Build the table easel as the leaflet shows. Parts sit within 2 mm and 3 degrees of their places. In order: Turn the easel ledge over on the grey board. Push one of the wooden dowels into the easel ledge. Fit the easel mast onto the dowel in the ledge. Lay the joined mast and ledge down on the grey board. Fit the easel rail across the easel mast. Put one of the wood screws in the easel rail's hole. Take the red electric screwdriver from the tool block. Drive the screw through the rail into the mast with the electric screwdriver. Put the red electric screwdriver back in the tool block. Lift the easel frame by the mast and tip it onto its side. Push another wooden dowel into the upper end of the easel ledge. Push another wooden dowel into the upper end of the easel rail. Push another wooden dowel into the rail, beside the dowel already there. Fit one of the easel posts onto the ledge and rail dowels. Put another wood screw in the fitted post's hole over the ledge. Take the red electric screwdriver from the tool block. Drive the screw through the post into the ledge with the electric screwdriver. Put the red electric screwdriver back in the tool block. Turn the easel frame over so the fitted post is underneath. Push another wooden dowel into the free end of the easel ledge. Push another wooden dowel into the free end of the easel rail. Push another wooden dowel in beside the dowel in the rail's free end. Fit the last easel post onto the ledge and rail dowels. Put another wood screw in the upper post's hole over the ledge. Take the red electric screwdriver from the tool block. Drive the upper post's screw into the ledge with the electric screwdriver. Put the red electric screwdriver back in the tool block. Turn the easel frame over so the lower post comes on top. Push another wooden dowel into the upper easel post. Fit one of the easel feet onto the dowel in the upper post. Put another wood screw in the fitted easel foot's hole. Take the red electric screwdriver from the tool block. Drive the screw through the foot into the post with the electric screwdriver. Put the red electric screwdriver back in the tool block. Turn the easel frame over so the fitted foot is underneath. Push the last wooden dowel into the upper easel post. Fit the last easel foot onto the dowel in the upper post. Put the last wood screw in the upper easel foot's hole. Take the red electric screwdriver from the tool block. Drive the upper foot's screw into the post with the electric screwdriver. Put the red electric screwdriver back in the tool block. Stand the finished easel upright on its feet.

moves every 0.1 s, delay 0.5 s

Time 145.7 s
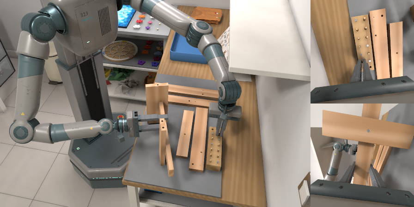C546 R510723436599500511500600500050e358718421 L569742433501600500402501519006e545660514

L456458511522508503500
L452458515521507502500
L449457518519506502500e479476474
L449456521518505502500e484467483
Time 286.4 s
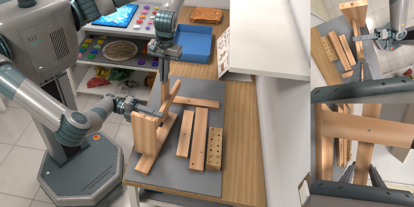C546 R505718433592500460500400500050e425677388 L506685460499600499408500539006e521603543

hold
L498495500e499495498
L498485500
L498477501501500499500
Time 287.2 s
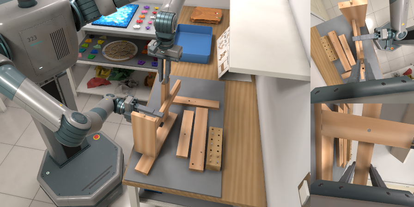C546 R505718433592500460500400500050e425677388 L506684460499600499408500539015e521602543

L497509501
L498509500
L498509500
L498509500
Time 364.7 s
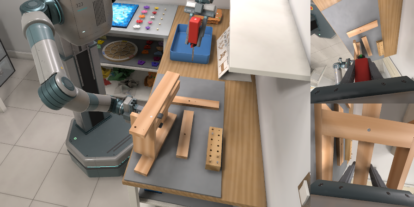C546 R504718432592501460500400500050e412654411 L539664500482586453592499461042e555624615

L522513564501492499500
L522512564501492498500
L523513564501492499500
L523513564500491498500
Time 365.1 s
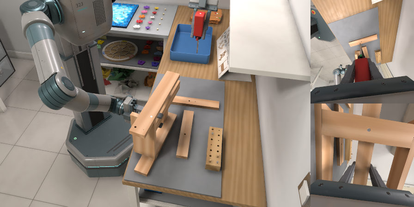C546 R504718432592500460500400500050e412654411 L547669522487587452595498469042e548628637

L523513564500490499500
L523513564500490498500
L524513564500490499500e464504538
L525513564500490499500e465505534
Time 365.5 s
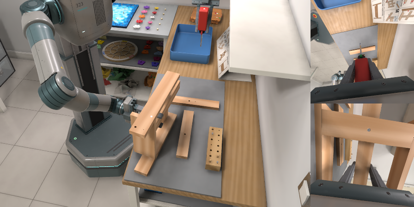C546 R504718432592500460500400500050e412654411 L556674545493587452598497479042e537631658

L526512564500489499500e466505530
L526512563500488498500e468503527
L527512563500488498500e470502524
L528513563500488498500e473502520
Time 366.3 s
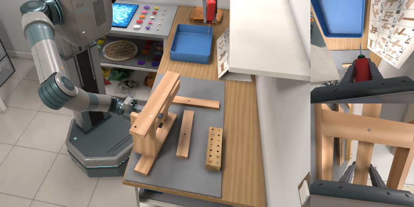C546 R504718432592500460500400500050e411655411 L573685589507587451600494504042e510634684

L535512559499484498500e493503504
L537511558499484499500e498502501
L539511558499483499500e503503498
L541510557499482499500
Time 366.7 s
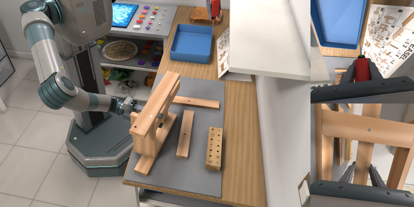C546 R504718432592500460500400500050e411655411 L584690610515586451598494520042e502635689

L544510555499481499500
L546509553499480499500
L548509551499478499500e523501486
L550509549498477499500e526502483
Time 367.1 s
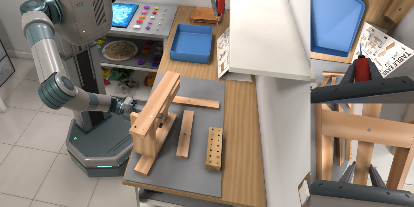C546 R504718432592500460500400500050e411655411 L597695631525585454592494538042e500636690

L550508545498476499500e530502480
L550507541498476499500e534501476
L547506535498476499500
L544506531498476500500
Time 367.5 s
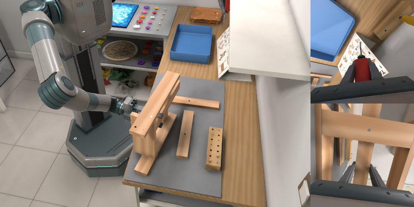C546 R504718432592500460500400500050e411655411 L613699650535584459581494558042e504636688

L538505524498476500500
L531505518498478500500
L521505511498481500500
L512506506499486500500
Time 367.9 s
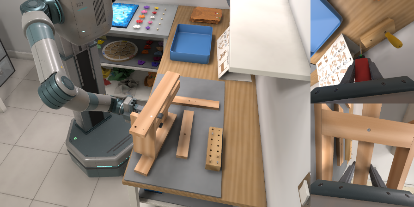C546 R504718432592500460500400500050e411655411 L630703665546583468562497578042e515636681

L505504502499492500500
hold
hold
hold
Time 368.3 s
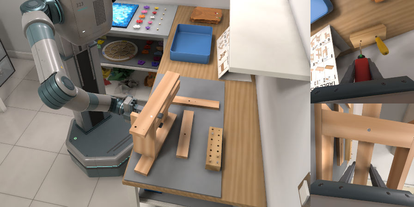C546 R504718432592500460500400500050e411654411 L642706673552583478539499592042e523636673

hold
hold
L497496498
L497496497
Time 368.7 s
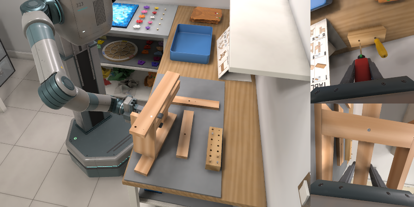C546 R504718432592500460500400500050e411655411 L644708674553582481533500594042e525636672

L496496497
hold
hold
hold
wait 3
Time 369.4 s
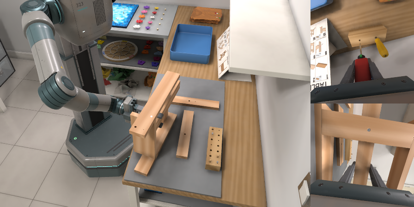C546 R504718432592500460500400500050e411655411 L644708673553582481533500594042e524636673

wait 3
L497508500500499500500
L497519501
L497528501
L497531501
L497531500
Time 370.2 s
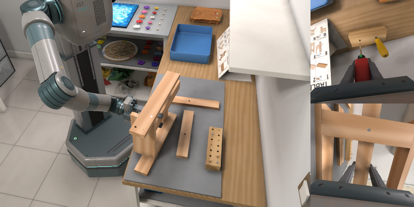C546 R504718432592501460500400500050e411655411 L644708673553582481533500594042e524636673

L498532500
L498526501
L498519500
L497510500
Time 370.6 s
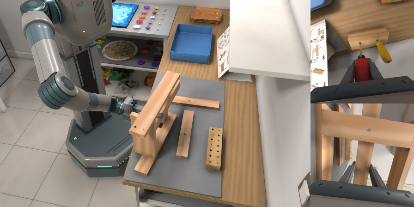C546 R504718432592500460500400500050e411655411 L643716673553583482532500595042e526637671

L498503500501500500500
hold
hold
hold
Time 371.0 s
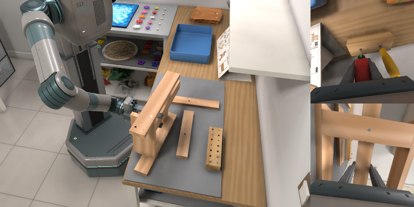C546 R504718432592500460500400500050e411655411 L643727673553582482532500595042e530639667

L497496500
L497497500500500500524
hold
L497497500
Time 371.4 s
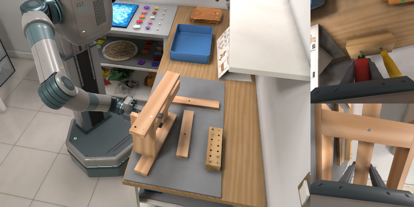C546 R504718432592500460500400500050e411655411 L643728673553583482532500595042e530640666

L497497500
L496496500
L492489502
L487480504
L480470506
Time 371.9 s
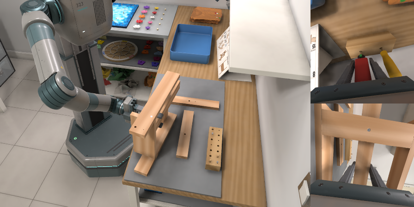C546 R504718432592500460500400500050e411655411 L643728673553583482532500595066e530640666

L475463507
L470455509e461493534
L467450509500502499500
L464449502502511495500
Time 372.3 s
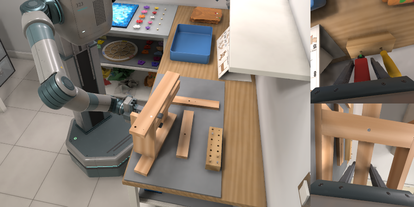C546 R504718432592500460500400500050e411655411 L642727673553583482532500595066e527638669

L462453490505522490500
L461461475507530486500e452501528
L461470462509534484500e457507523
L461478452509535484500e463511518
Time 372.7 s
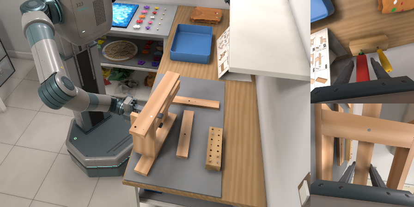C546 R504718432592500460500400500050e411655411 L634714676553583482532499595066e514635681

L461483446510535485500e468511514
L460487442511535485500e473510511
L459490440512535485500e479509508
L459491438512535486500e486507505
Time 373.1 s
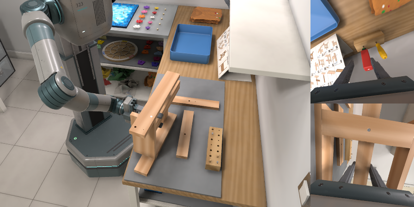C546 R504718432592500460500400500050e411655411 L622699672557578474553488584066e496634692

L460492438512535487500e490508503
L460493438513535487500e496506501
L460494438513535487500e502504499
L460495437514534488500e509499497
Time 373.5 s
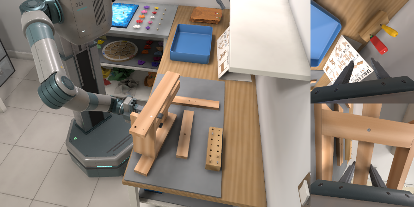C546 R504718432592500460500400500050e411655411 L609693653557572461578467553066e485638696

L461495438514534488500e514498495
L461495438515534488500e521496492
L462494438515534489500e526494490
L463494439516534489500e532494487
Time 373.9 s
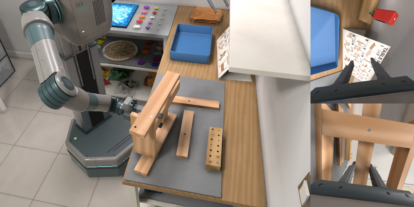C546 R504718432592500460500400500050e411655411 L596691632551570450585448512066e482639697

L464495439516534490500e539492483
L465495440516534490500e544492479
L465495440516534491500e550495472
L467494440516534491500
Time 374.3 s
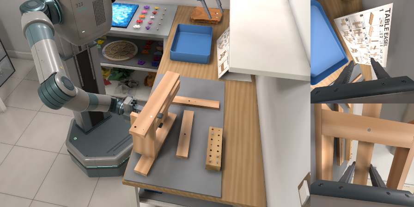C546 R504718432592500460500400500050e411655411 L583689611539574445572438469066e487638696

L468494440516534491500
L469494441516534492500
L471494442516535492500
L473493443516535493500
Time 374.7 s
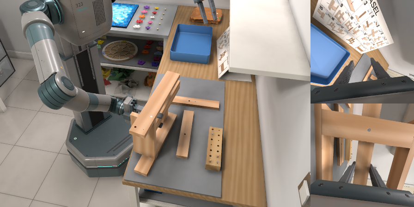C546 R504718432592500460500400500050e411655411 L572688589527581447545441433066e501636689

L474493443516535493500
L475492443515535494500
L476492443515535494500e551488417
L478492444515536495500e544484415
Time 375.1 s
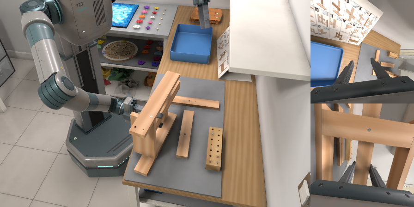C546 R504718432592500460500400500050e411655411 L562687568515588456506454411066e522633675

L479492445514536495500e537485411
L479491446514536496500e530487410
L480491446513536496500e523488411
L480492448512535497500e515486414
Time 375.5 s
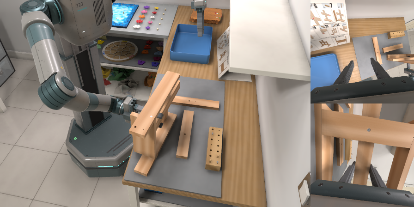C546 R504718432592500460500400500050e412655411 L554685548506595469465473410066e542631650

L481492451511534498500
L483492459509529498500
L485492467506523499500
L489494480503513499500
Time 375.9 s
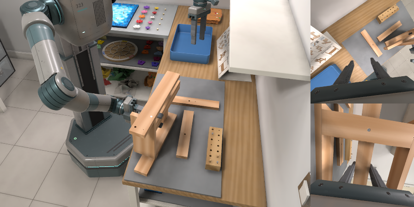C546 R504718432592500460500400500050e412655411 L547682529501599485429490431066e554626619

L494497491501506500500
hold
L499499501
hold
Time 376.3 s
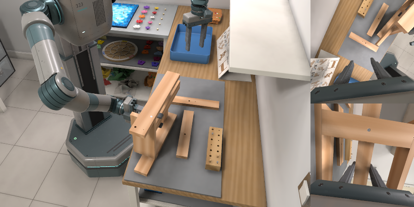C546 R504718432592500460500400500050e412655411 L542680512500600499407499463066e556622595

hold
hold
L499499502
hold
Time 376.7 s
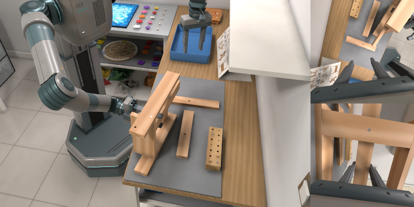C546 R504718432592500460500400500050e411655411 L540679509500600501404500471066e556621591

hold
hold
L499499501
hold
hold
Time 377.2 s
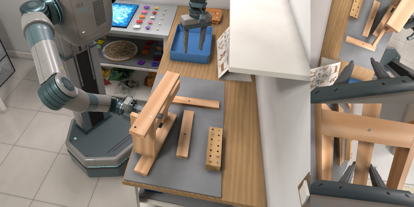C546 R504718432592500460500400500050e411655411 L540679509500600500404500471066e556621592

L499499502
R500497502 L499499503 B500499499
R501497504 L500499505 B501498499
R502497506 L500499507 B502497498
R504497508 L501498508500499500500 B502496497
R505497510500499499500 L502499511 B502495496
R506497512 L503498513 B503494496
R507497513500498500500 L504498515500499499500 B503493495
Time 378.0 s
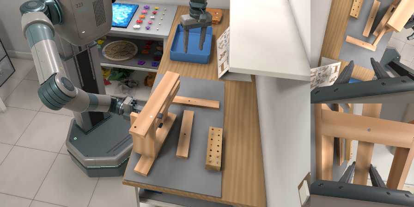C546 R504718432592500460500400500050e411655411 L540679509500600500404500471066e556621592

R508498515500498500500 L504499517 B503492494
R509497517 L505499519500498500500 B504491494
R509498519500498499500 L505498521500498500500 B505490494
R511498520500498500500e516503509 L507499522500498500500 B505489493
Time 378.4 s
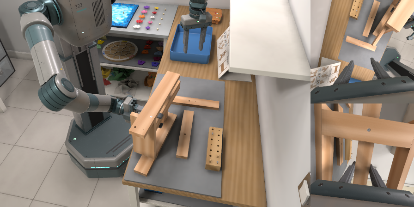C546 R504718432591500460500400500050e411656410 L540679509500600500404500471066e556622592

R513498521e518503510 L507499524500498500500 B505488492
R513498522500497500500e519502511 L507499526500498500500 B505488491
R514498524 L507498527501498500500 B506487491
R514498525500497500500 L508498528501498500500 B506486491
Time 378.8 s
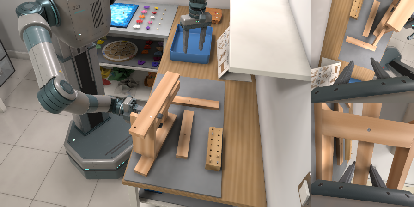C546 R504718432592500460500400500050e411657408 L540679509500600500404500471066e555622592

R515498526500497500500 L509499529501497500500 B506485490
R516498527500497499500 L509499530500497500500 B506485490
R516498528500497500500 L509499532 B507485490
R516498529500497500500 L510498533500498500500 B507485490
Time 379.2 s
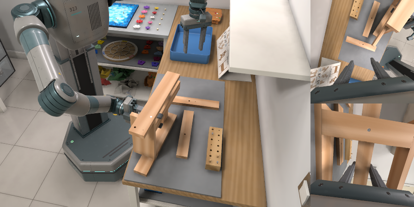C546 R504718431591500460500400500050e412659406 L540679509500600500404500471066e554623592

R517498530500497500500 L511499533500497500500 B507485489
R518498530500497500500 L510499533 B507484489
R518498531500497500500e522504516 L510498534500497499500e492501532 B507484489
R518498531500496500500e523503517 L510498534501497499500 B507483489
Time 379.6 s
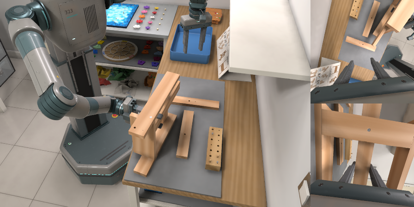C546 R503718431591500460500400500050e411661403 L540679508500600500404500470066e551625592

R518498531 L510498534501497500500 B507484489
R518498531500496500500 L510499535501497500500 B507484489
R518498531500496500500 L510499534500497500500 B507484489
R518498531500496500500 L511499534 B507484489
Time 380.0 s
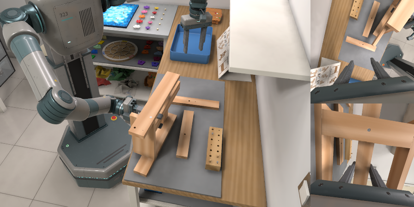C546 R504718431591500459500400500050e411664401 L540680508500600500404500471066e547626592

R517498531500496500500 L510499533500498500500 B507484489
R517498530500496500500 L510498532500498500500 B507484489
R517498529 L509499532500497500500 B507485490
R516498528500497500500 L509498531500497500500 B507486490
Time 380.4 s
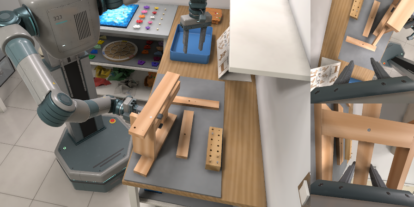C546 R504718431591500459500400500050e410666400 L540679508500600500404500470066e542627592

R515498527500496500500 L509499530 B506486490
R515498526 L509499529500498500500 B506486490
R514498525500497500500e516502516 L508499527501498499500 B505487491
R513498524500497500500e516501516 L507498526501497499500 B505488492
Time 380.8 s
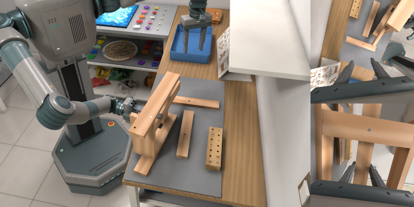C546 R504718431591500459500400500050e409668399 L540679508500600500404500471066e536629592

R512498522500497500500 L507499525 B505489493
R511498522500497500500 L507499524500498500500 B505489493
R511497520 L506499521 B505490493
R510497519500497500500 L505498519500498500500 B504491494
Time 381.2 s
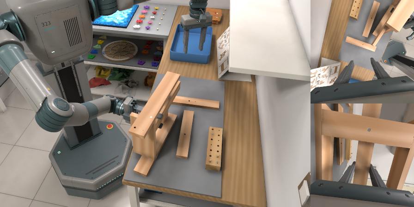C546 R504718431591500459500400500050e408670398 L540679508500600500404499471066e531631591

R508497517 L504498517 B503492495
R507497515 L504499516 B503493495
R506497513500498499500 L503498514500499500500 B503494495
R505497511 L502498511 B502495496
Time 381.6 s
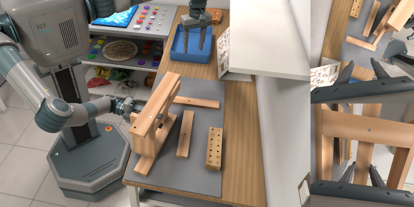C546 R504718431591500459500400500050e407670398 L540680509500600500404500471066e526632590

R504497508 L501499509500499500500 B502496498
R502497506500499499500 L500499507 B501497498
R502497505 L500499505
B500499499
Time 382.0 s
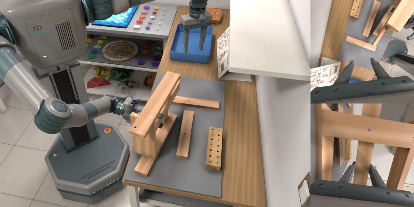C546 R504718432592500460500400500050e406671398 L540679509500600500404500471066e523633589

hold
hold
hold
R498488500 L498498501500500500460
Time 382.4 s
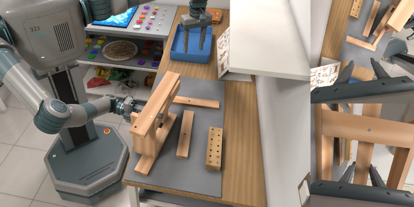C546 R504718432592500460500400500050e406671398 L540679509500600500404500470066e521633589

R498477500502500499500 L498498501500500500460
R498460498512500498500 L498498501500500500460
R498451497524500495500 L498498500500500500481
R497446494533500493500
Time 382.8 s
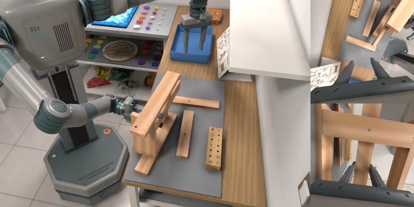C546 R504718432592500460500400500050e406672398 L541679509500600500404500470066e521633589

R496448493535500492500 L497499500
R496451491534500492500
R496455491534499492500 L498500499
R496460491534499493500 L502506486502501499500
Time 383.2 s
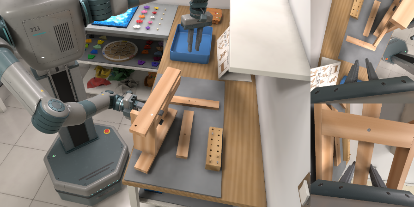C546 R504709432592505460499401487050e404666393 L541679509499600500404500470017e521633589

R496464490535500493500 L505513471504503498500
R496469490535500493500 L508521456507505498500
R496473488535500493500 L510526449508506497500
R496477489534500493500 L510528447509507497500
